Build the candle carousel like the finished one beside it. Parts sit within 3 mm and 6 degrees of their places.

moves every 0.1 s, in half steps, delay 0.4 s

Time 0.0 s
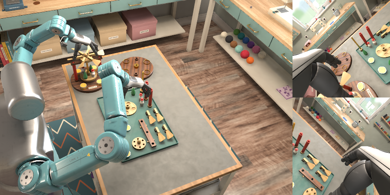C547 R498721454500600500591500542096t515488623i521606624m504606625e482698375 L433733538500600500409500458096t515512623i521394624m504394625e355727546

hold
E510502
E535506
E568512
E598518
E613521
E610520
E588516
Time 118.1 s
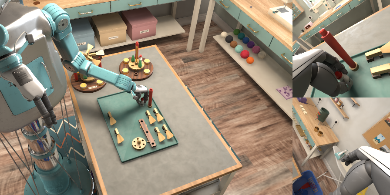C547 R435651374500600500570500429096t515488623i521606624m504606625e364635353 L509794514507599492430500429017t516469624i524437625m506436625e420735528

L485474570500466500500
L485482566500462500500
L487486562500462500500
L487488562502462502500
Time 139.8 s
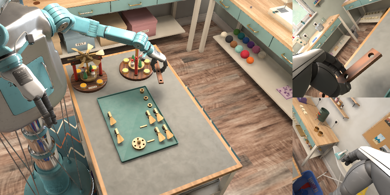C547 R435651374500600500570500429096t515488623i521606624m504606625e364635353 L529759550500600500401500487021t515470624i523434625m506433625e434705568

L445464589500510500500e448502505
L445466591500508500500e456510496
L445470591500508500500e466508496
L449476583502506500500e476508496
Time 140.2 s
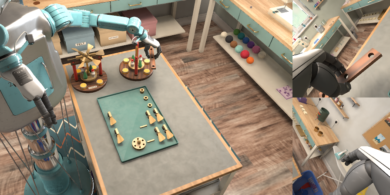C547 R435651374500600500570500429096t515488623i521606624m504606625e364635353 L519751570500600500400500494021t515470624i523434625m506433625e421699574

L455482572502504502500e482502500
L469492552
L478504534
L490508518500500500500
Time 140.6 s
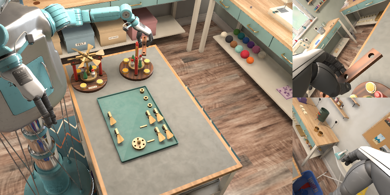C547 R435651374500600500570500429096t515488623i521606624m504606625e364635353 L506743590501600500400501500021t515470624i523434625m506433625e413701574

hold
L500500500
hold
hold
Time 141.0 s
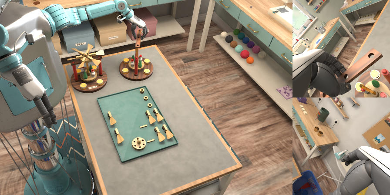C547 R435651374500600500570500429096t515488623i521606624m504606625e364635353 L501743598500600500400500501021t515470624i523434625m506433625e412701574

L496520492502498500500
L492540486502496502500
L492550486502494502500
L496546492504496502500
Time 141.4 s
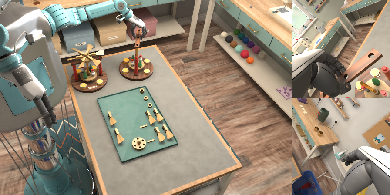C547 R435651374500600500570500429096t515488623i521606624m504606625e364635353 L501743599500600500400500501021t515470624i523434625m506433625e411701574

L500536496502498500500
L500526498t501488496i500505499m500505498
L498520500
L498516500
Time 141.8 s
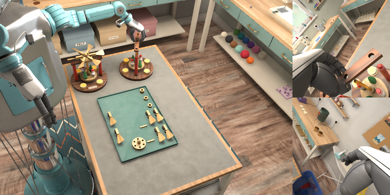C547 R435651374500600500570500429096t515488623i521606624m504606625e364635353 L500751596499600501400499498021t515470624i523434625m506433625e410705571

L500510500
hold
hold
hold
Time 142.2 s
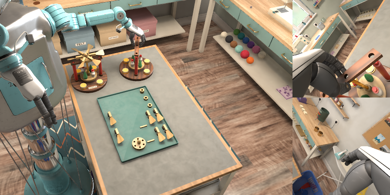C547 R435651374500600500570500429096t515488623i521606624m504606625e364635353 L500757596499600502400499497021t515470624i524434625m507433625e410707570

L500506502500498496500
L498516504498496494500
L498520504
L498520502
L500518500
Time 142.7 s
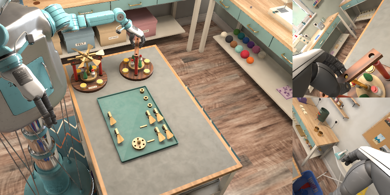C547 R435651374500600500570500429096t515488623i521606624m504606625e364635353 L500757596500600502400500498021t515470624i524434625m507433625e410707570

L500518500
hold
hold
hold
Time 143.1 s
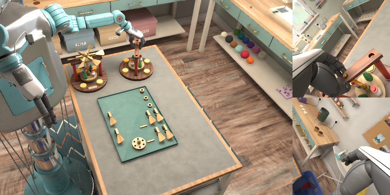C547 R435651374500600500570500429096t515488623i521606624m504606625e364635353 L499762597502600501400502496021t515470624i524434625m507433625e410709568

Lt501494499i499503499m500503499
Lt499500500i500501500m500501500
Lt500501500i500499500m500499500
Lt500501500i500498500m500498500
Lt500502500i500497500m500497500
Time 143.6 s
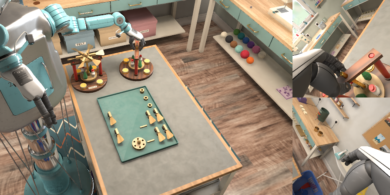C547 R435651374500600500570500429096t515488623i521606624m504606625e364635353 L500763597502600501400502496021t515470624i524434625m507433625e410709568

Lt500502500i500497500m500497500
Lt500503500i500497500m500497500
Lt500504500m500499500
hold
Lt501503500
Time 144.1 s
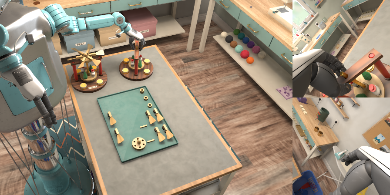C547 R435651374500600500570500429096t515488623i521606624m504606625e364635353 L500763597502600501400502496027t514472624i524431625m507430625e410709568

L500492496
L500478488
L502474464t500506500i500495500m500495500
L503482430t500511500i500489500m500489500
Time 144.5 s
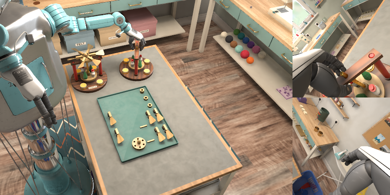C547 R435651374500600500570500429096t515488623i521606624m504606625e364635353 L500763597502600501400502496033t514476624i524429625m507429625e410709568

L503494404500502500500t500516500i500485500m500484500
L505502392500504500500t500518500i500483500m500483500
L505508390498506500500t500514500i500487500m500487500
L505512390498506500500
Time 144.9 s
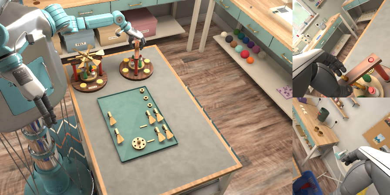C547 R435650374500600500570500429096t515488623i521606624m504606625e364635353 L500759592502600501400502496038t515480624i524426625m507426625e407710567

L505514390
L505516388500504500500
L505516390500506500500
L505518390498506502500
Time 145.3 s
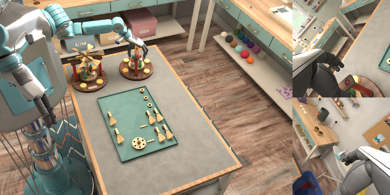C547 R435651374500600500570500429096t515488623i521606624m504606625e364635353 L501760567502600501400502499077t515499624i524407626m507407625e404716562

L505518390498506502500
L505518390498506500500
L505518392500506500500
L505518390500506500500
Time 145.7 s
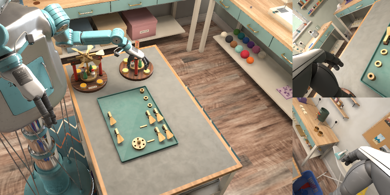C547 R435651374500600500570500429096t515488623i521606624m504606625e364635353 L502764543502600501400502502079t515501624i524406626m507406625e406723553

L503518390500506502500
L505516390498506502500e525522450
L505518390498506500500e530516460
L503518390500506500500e530516458
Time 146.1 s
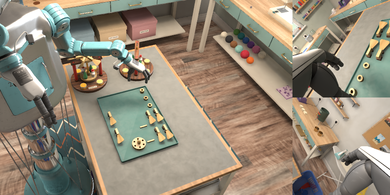C547 R435651374500600500570500429096t515488623i521606624m504606625e364635353 L503767523501600501400501506079t515501624i524406626m507406625e409730543

L503518390500506500500e538512464
L505518390e538510456
L505520392498504502500e542508454
L505522392498506502500e541506452
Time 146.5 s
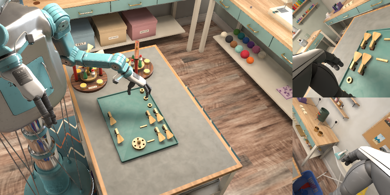C547 R435651374500600500570500429096t515488623i521606624m504606625e364635353 L504771500501600500400501510079t515501624i524406626m507406625e415734533

L505522392500506500500e546502454
L503524392500504500500e548500452
L503526400498504500500e550496455
L503526412e542494456
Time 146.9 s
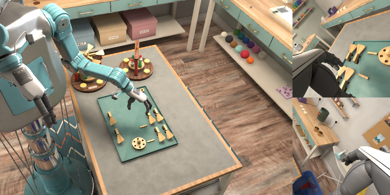C547 R435651374500600500570499429096t515488623i521606624m504606625e364635353 L504775477500600500401500513079t515501624i524406626m507406625e424736523

L503524434e536492468
L502524456e526494480
L502518480
L500508492
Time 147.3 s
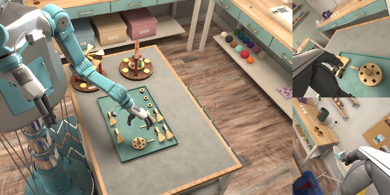C547 R435651374500600500570500429096t515488623i521606624m504606625e364635353 L505780456500600500401500516079t515501624i524406626m507406625e433735513

hold
hold
hold
L500520502
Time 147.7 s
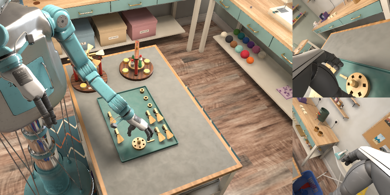C547 R435651374500600500570500429096t515488623i521606624m504606625e364635353 L506784447500600500401500516079t515501624i524406626m507406625e437734510

L500542500
L500558500
L500558498t500496500i500502500m499503500
L500546500i500501500m499501500e506498494
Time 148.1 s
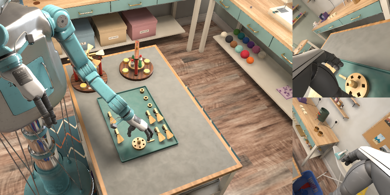C547 R435651374500600500570500429096t515488623i521606624m504606625e364635353 L506787448500600500401500517079t515501624i524406626m507406625e437734510

L500530500500500500500t500492501i500503500m500504500e510496500
L500516502t500498500i499500500m500501500
Lt500501500i500502500m500501500
Lt500502500
